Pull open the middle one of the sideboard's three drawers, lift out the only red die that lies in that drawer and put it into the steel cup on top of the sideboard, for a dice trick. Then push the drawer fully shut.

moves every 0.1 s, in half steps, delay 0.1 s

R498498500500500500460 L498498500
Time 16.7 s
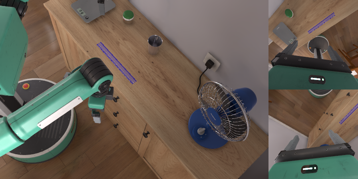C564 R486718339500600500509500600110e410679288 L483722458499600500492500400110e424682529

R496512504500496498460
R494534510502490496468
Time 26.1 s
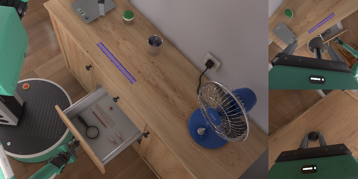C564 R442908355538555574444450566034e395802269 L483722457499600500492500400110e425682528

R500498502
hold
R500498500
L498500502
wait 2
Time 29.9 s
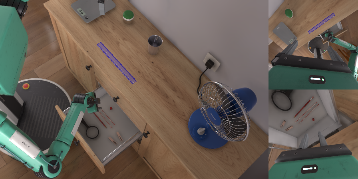C564 R477883408536590526478481596036e425815306 L483722458499600500492500400110e425682529

R532598528
R528594522
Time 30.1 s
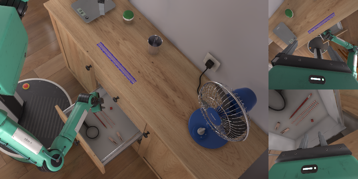C564 R480891410536590526478481596036e426818313 L483722458499600500492500400110e425682529

R526586520
R518564514
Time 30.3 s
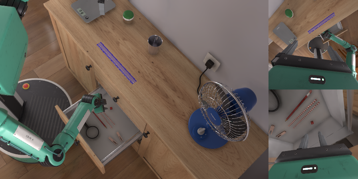C564 R483901413536590526478481596036e426820319 L483722458499600500492500400110e424682529

R512540508
R504518502500500498500
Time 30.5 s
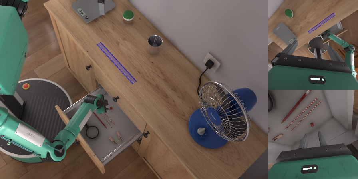C564 R484905414536590526478481596036e426821323 L483722458499600500492500400110e424682529

hold
R498500498
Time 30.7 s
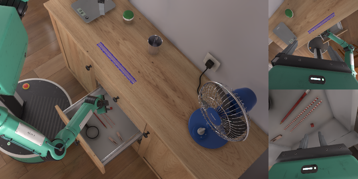C564 R484906414537589526478481596036e425822323 L483722458499600500492500400110e425682529

hold
R500502500
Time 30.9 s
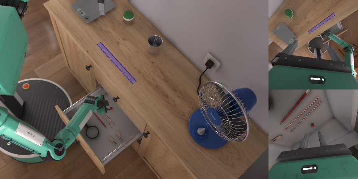C564 R484906414537589526478481596036e425822323 L483722458499600500492500400110e425682529

R504512502496496502500e502504518
R506528506490494502500
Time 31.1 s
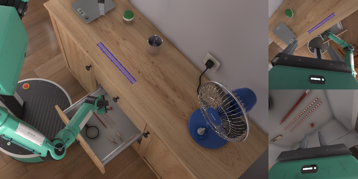C564 R485908414536590525477482596036e425822324 L483722458499600500492500400110e424682529

R510542508486492504500
R514548508484490504500
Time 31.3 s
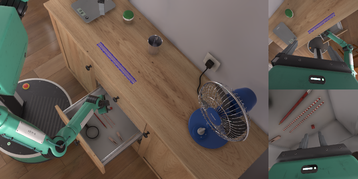C564 R486913415534592522474487596036e427822330 L483722458499600500492500400110e425682529

R514544508486492504500
R510540508490494502500
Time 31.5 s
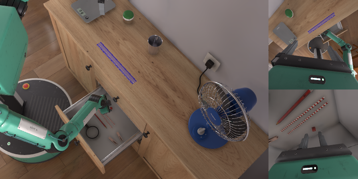C564 R487918416531593518471492595036e428822336 L483722458499600500492500400110e425682529

R510534506
R508530506
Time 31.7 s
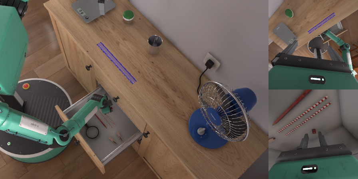C564 R489923417531594516470493595036e428822341 L483722458499600500492500400110e425682529

R508524506
R506518504
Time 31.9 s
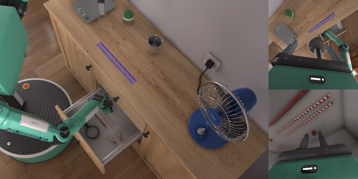C564 R490925418531594516470493595036e428823345 L483722458499600500492500400110e425682529

R502508502500500500500
R498502500
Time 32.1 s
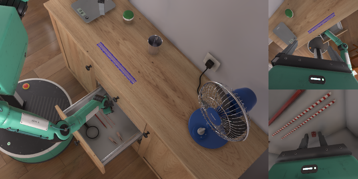C564 R490926418531594516470494595036e428823346 L483722458499600500492500400110e425682529

R498498500
R498498498500500500464
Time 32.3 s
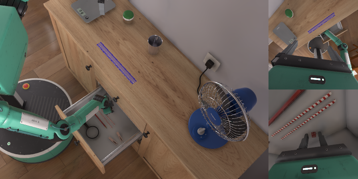C564 R490926418531594516470494595036e428823346 L483722458499600500492500400110e425682529

hold
hold
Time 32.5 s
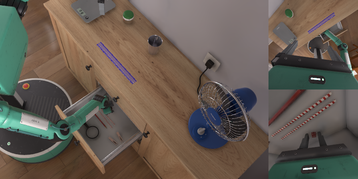C564 R490927418531594516470494595016e428823346 L483722458499600500492500400110e425682529

hold
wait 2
R490480492
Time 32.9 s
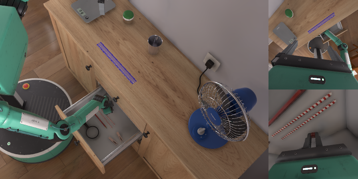C564 R490926418531594516470494595015e428823346 L483722458499600500492500400110e425682529

R478458484
R464436472
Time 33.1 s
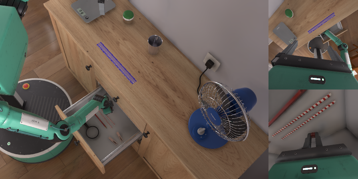C564 R488922416531594516470494595015e428822340 L483722458499600500492500400110e425682529

R456418466
R454408462e494484406
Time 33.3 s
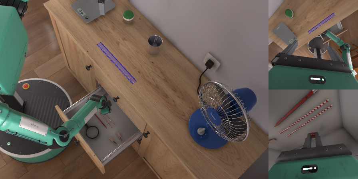C564 R484916414531594516470494595015e428821330 L483722458499600500492500400110e425682529

R454406460
R456404462
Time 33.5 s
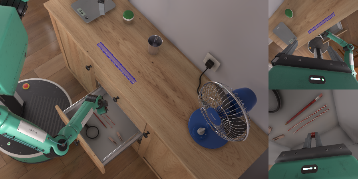C564 R479906410531594516470494595015e427819320 L483722458499600500492500400110e424682529

R460402464
R470398466
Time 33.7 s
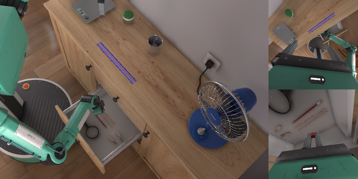C564 R475896406531594516470494595015e427816312 L483722458499600500492500400110e425682529

R482394470500498500500
R494390476500496496500e512460454
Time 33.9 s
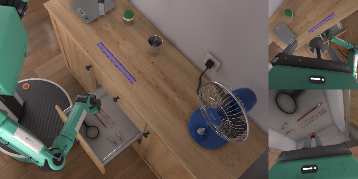C564 R472885402531594516470494595015e428811306 L483722458499600500492500400110e425682529

R504390480500496496500e514460462
R510390482500496496500
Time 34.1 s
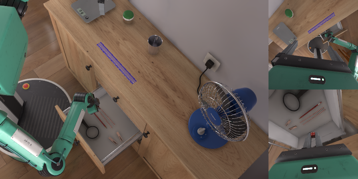C564 R472870399533593517468494594015e429807301 L483722458499600500492500400110e425682529

R516388484502496494500
R516388484502496494500
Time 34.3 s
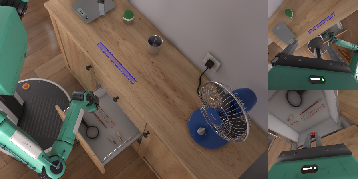C564 R473858398535592518466494594015e432802298 L483722458499600500492500400110e425682529

R516390484500496496500
R516390486500496496500
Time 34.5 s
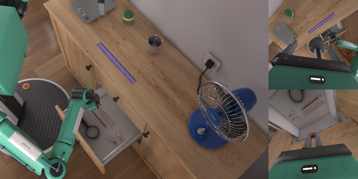C564 R475849396536591519465494594015e434796295 L483722458499600500492500400110e425682529

R516390486502496494500e518452482
R518390486502496494500e516452484
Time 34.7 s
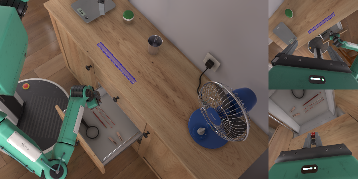C564 R477837395537591520464495593015e436790293 L483722458499600500492500400110e425682529

R518390488500496496500e520450490
R522390494500494494500
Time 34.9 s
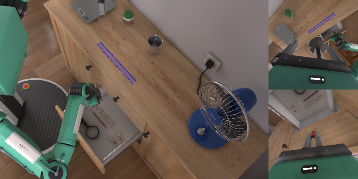C564 R479825393538590521462495592015e439785292 L483722458499600500492500400110e424682529

R526392500502494494500
R532394508502494494500
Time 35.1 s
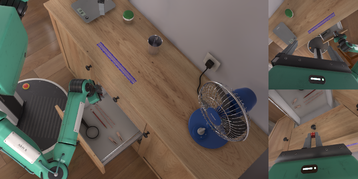C564 R481813393540589522460496591015e441779291 L483722458499600500492500400110e425682529

R538396518502496492500
R546404532502496492500
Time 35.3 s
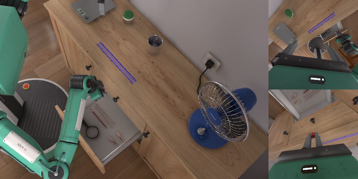C564 R486799395542588524457496590015e445773293 L483722458499600500492500400110e425682529

R554412546500494492500
R560428558500494492500
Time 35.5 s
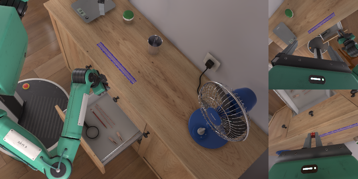C564 R490792398543587525456496590015e450767299 L483722458499600500492500400110e424682529

R562442570502494492500
R566460580502496494500
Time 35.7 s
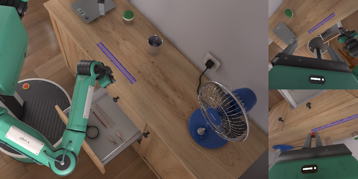C564 R497785405545586526454498589015e454763306 L483722458499600500492500400110e424682529

R566474584502496494500e534488584
R566486586502496492500e528496586
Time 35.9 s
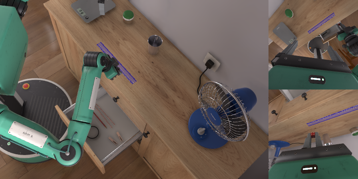C564 R505781414546585527452498588015e458761316 L483722458499600500492500400110e424682529

R566492588502496492500
R564494590502496494500
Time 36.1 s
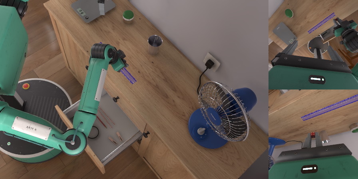C564 R512780423547584528451499587015e461760325 L483722458499600500492500400110e424682529

R564496590502496494500
R566498588502496492500
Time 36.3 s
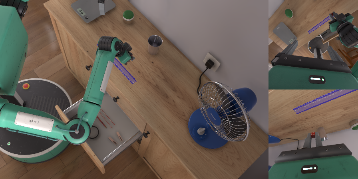C564 R519779434548583529449499586015e463758336 L483722458499600500492500400110e424682529

R568500584502496492500
R570504576502496494500e500494600
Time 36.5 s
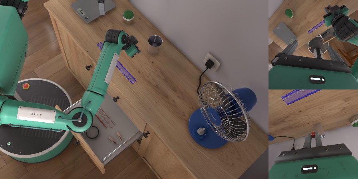C564 R527779443549582530448500585015e464756346 L483722458499600500492500400110e424682529

R568510566e494496598
R552510548e492496580
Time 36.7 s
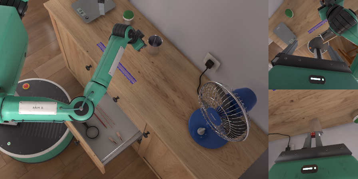C564 R534780451550581531447500585015e463755357 L483722458499600500492500400110e424682529

R534508528
R518504510
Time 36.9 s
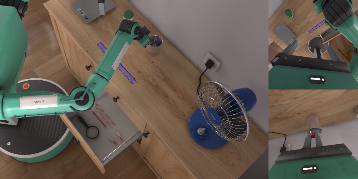C564 R540781456550581531447500585015e462754363 L483722458499600500492500400110e424682529

hold
hold
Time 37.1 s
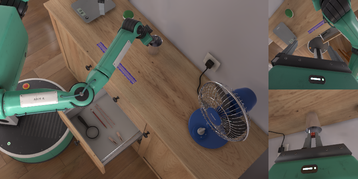C564 R541782457550581531447500585015e462754364 L483722458499600500492500400110e424682529

hold
hold
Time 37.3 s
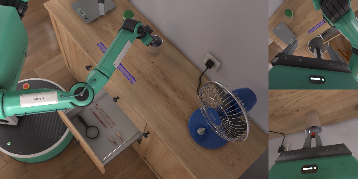C564 R541782457550581531447500585015e462754364 L483722458499600500492500400110e424682529

hold
hold
R496498498
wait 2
R498496498
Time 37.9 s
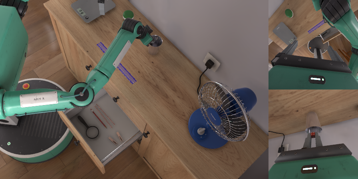C564 R541782457550581531447500585015e462754364 L483722458499600500492500400110e424682529

hold
R500506500
R506522506
R514534510
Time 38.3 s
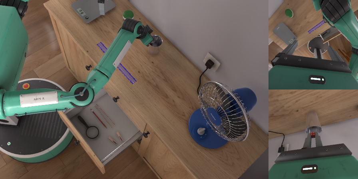C564 R542783457550581531447500585015e462755365 L483722458499600500492500400110e424682529

R518538512
R520538514
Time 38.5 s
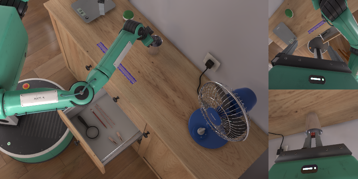C564 R544787459550581531447500585015e461756368 L483722458499600500492500400110e424682529

R522538514
R520534512
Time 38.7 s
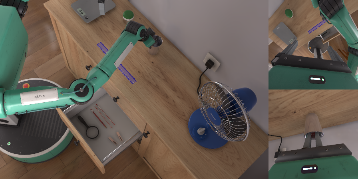C564 R546792461550581531447500585015e460757372 L483722458499600500492500400110e424682529

R516526510
R510516506500500498510
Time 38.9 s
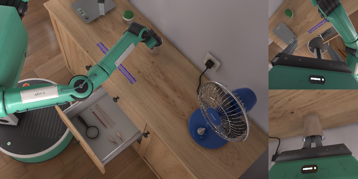C564 R549796463550581531447500585015e459758376 L483722458499600500492500400110e424682529

R502504500500500498506
hold
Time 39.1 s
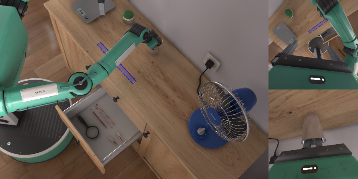C564 R550797463551580531447501585020e458758377 L483722458499600500492500400110e424682529

hold
hold
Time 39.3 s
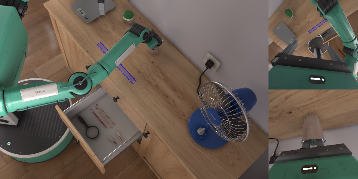C564 R550797463551580531447501585021e458758377 L483722458499600500492500400110e424682529

hold
R486480492
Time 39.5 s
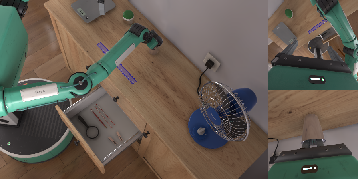C564 R550797463551580531447500585021e458758377 L483722458499600500492500400110e424682529

R474460484
R462438474
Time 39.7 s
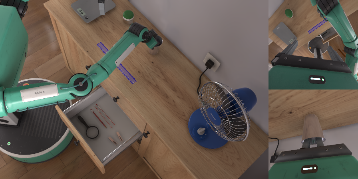C564 R547793462551580531447501585021e460757373 L483722458499600500492500400110e424682529

R452428468
R436436460502500502500e514496426
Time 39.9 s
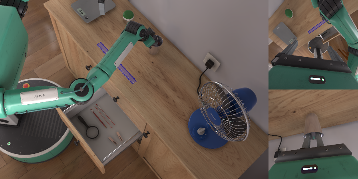C564 R541784457551580531447501585021e462755365 L483722458499600500492500400110e424682529

R422454452504500504500e510510414
R414478444506498504500e506522406
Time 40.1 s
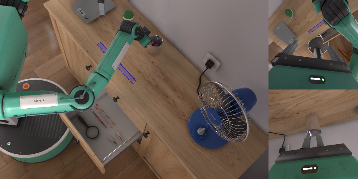C564 R534781454550580532447499585021e463756355 L483722458499600500492500400110e424682529

R408494440506498502500e500530404
R406504440506498504500
